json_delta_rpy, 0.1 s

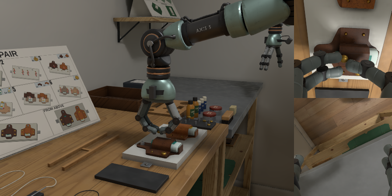R 545 -236 153, 0 0 -100, 0 100 0, 126, tips 0 -75 146, 12 74 147, -12 74 147. L 381 615 57, 0 0 -100, -91 -42 0, 4, tips 0 12 130, 12 -10 131, -12 -7 130. Base. Camera -194 1120 326, 76 -62 -22, -63 -78 0

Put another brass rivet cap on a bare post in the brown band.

{"left": {"position": {"x": -7.5, "y": 14.0, "z": -3.1}, "grip": 0.00}}
